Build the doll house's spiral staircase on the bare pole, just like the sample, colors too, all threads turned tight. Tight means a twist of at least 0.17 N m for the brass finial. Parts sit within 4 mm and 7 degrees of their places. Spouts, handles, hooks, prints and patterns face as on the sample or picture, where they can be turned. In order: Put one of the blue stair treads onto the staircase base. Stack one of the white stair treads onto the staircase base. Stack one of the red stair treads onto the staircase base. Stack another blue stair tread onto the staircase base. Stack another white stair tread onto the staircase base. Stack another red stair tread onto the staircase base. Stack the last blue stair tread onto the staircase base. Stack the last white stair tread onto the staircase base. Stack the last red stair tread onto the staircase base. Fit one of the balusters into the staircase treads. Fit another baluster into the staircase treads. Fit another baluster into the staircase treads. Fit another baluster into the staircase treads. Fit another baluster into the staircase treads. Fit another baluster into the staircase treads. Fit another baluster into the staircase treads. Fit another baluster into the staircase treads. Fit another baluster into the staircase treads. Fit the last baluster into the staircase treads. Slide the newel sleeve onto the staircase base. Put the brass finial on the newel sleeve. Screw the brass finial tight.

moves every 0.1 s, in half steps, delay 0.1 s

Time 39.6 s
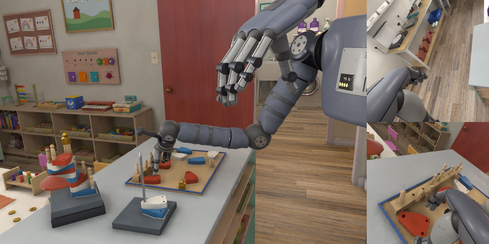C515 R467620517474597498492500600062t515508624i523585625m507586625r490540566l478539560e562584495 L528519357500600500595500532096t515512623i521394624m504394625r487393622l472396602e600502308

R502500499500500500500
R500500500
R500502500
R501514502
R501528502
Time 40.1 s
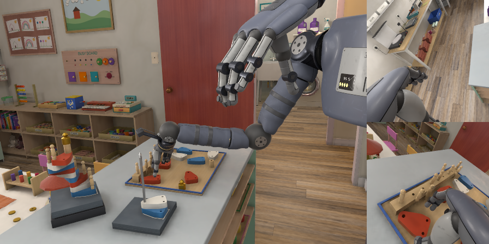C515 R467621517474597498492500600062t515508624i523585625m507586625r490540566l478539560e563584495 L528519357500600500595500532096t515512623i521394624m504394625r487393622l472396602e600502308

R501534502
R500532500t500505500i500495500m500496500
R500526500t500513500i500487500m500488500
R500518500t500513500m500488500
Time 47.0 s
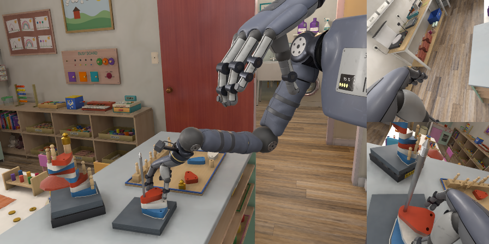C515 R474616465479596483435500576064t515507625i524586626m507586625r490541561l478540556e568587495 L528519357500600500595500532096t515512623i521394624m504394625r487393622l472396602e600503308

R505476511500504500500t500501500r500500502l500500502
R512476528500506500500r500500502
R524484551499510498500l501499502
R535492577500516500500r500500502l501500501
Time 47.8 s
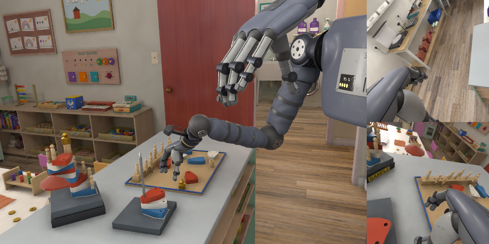C515 R484611489477596486449500586062t515508625i524585626m507586625r490541566l479539559e577589505 L528519357500600500595500532096t515512623i521394624m504394625r487393622l472396602e600503308

R545500601500522500500
R545502601500520500500
R546500602501520497500
R546500602501522497500e545490540
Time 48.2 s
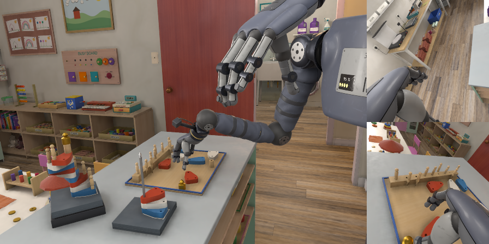C515 R494611511475596490463500593062t515508625i524585626m507586625r490540566l479539559e588589515 L528519357500600500595500532096t515512623i521394624m504394625r487393622l472396602e600503308

R547500602500522500500e544488538
R546500602500522500500e545490533
R547502600502522499500e542490528
R545506601502522499500e539488525
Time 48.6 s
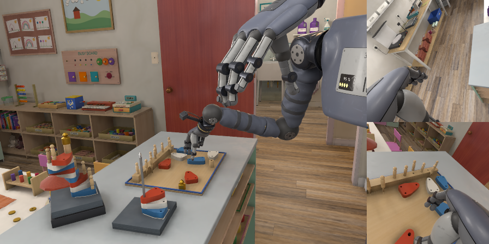C515 R504611534474596494479501598062t515508625i524585626m507586625r490540566l479539559e598587523 L528519357500600500595500532096t515512623i521394624m504394625r487393622l472396602e600503308

R543518597500520500500e538490519
R540536589500518500500e536494513
R533542573502516499500e528496505
R523534549502512499500e518498501
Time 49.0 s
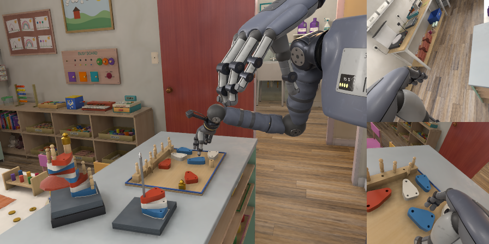C515 R514617555474597498494501600062t515508625i524585626m507586625r490540566l479539559e608584528 L528519357500600500595500532096t515512623i521394624m504394625r487393622l472396602e600503308

R511522526
R504510509
R501502502
hold
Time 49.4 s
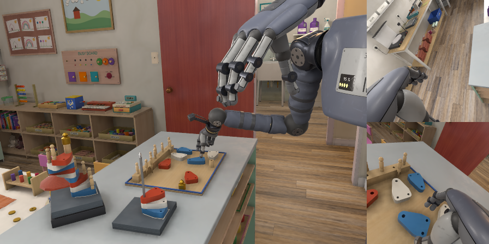C515 R515620559474597499497500600062t515508625i524585626m507586625r490540566l479539559e609584528 L528519357500600500595500532096t515512623i521394624m504394625r487393622l472396602e600503308

hold
R500516500
R500530500
R500534500500502500500
R500530500t500504500i500497500m500496500
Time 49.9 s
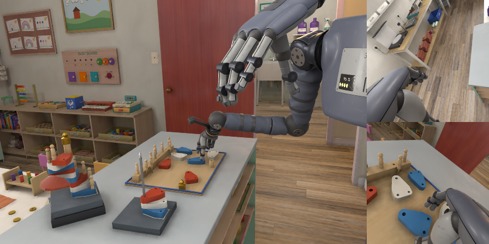C515 R515625559474597499497500600062t515508625i524585626m507586625r490540566l479539559e609585526 L528519357500600500595500532096t515512623i521394624m504394625r487393622l472396602e600503308

R500524500t500512500i500489500m500488500
R500518500i500489500m500488500
Rt500511500i500488500m500488500
Rt500506499i499496499m499497499
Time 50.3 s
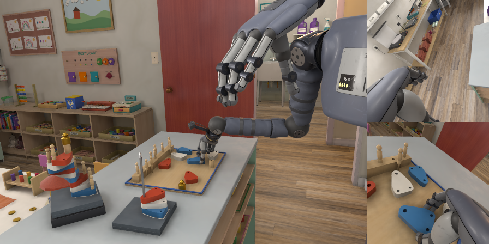C515 R515629559474597500498500600047t515515625i524577626m507577626r490540566l479539559e609585525 L528519357500600500595500532096t515512623i521394624m504394625r487393622l472396602e600503308

Rt502523495i498489497m499490496r500500498l500500498
Rt503539487i498482495m499483493r500500497
Rt504543485i498479495m499480493l501500497
R502492499t504544484i498477494m499478492r500500497
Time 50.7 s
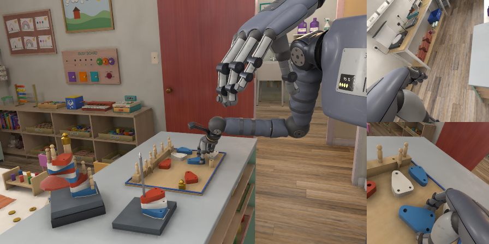C515 R515629559474597499498500600044t515517624i524576625m506576625r490540563l479539557e609586525 L528519357500600500595500532096t515512623i521394624m504394625r487393622l472396602e600503308

R498478496500498500500t504543484i498476494r500500497l501501497
R492452486500494500500e497492514
R484432472500488500500m500478493r500500497l500500498e491490519
R475422456500482500500l500500498e484490518
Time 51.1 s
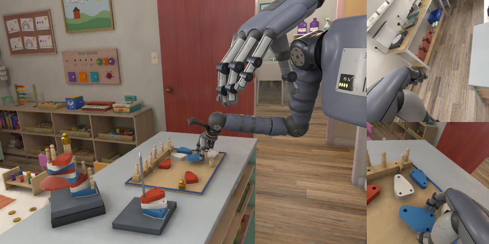C515 R514622557474597499495500600043t515517624i524576625m506576625r490540560l479540555e609585526 L528519357500600500595500532096t515512623i521394624m504394625r487393622l472396602e600503308

R469422442500476500500e474492515
R464424435500474500500r500501498l500501498e466492517
R465428432500472500500
R463428433500472500500
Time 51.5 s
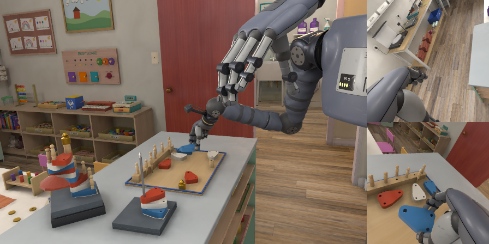C515 R506604542475597494475500597043t515517624i524576625m506576625r490541558l478540552e601583531 L528519357500600500595500532096t515512623i521394624m504394625r487393622l472396602e600503308

R462428431500472500500r500501499l500501499
R462428431498472501500
R462428431498472501500e435484510
R462428431500472500500r500501499
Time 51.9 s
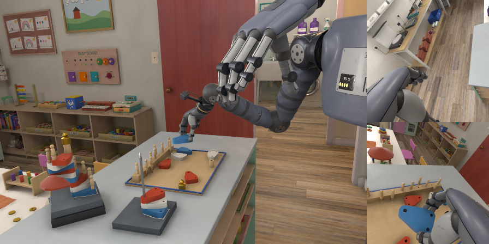C515 R498588527477597489455500589043t515517624i524576625m506576625r490542557l478541551e589580532 L528519357500600500595500532096t515512623i521394624m504394625r487393622l472396602e600503308

R462430431500472500500
R461436428500470500500
R458444422500468500500
R455462415497466499500
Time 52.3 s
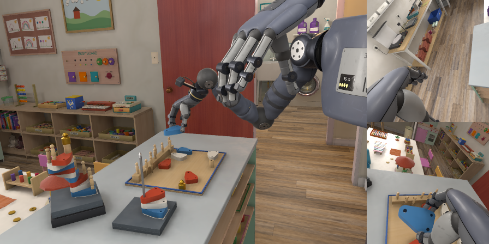C515 R491576514479597485439499579043t515517624i524576625m506576625r490543556l478541551e577577532 L528519357500600500595500532096t515512623i521394624m504394625r487393622l472396602e600503308

R452478412498464501500
R451490410498464501500
R450498408498464501500
R450500408498464501500
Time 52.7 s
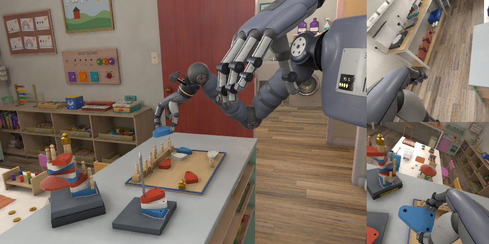C515 R479572492485597479418500558043t515517624i524576625m506576625r490543556l478541551e560574524 L528519357500600500595500532096t515512623i521394624m504394625r487393622l472396602e600503308

R451500410498464501500
R453500416498466501500
R460500426501470502500
R471502447501478502500
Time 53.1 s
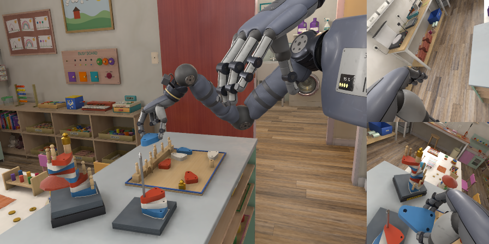C515 R471571476491597477408500538043t515517624i524576625m506576625r490543556l478541551e553572517 L528519357500600500595500532096t515512623i521394624m504394625r487393622l472396602e600503308

R482502468498486501500e487492490
R494500485
hold
hold
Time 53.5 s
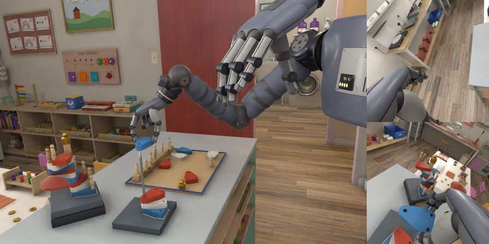C515 R467572469492597476405500530043t515517624i524576625m506576625r490543556l478541551e549570514 L528519357500600500595500532096t515512623i521394624m504394625r487393622l472396602e600502308

hold
R500508500500504500500t506543484i497476494
R501514497499506498500
R502518499
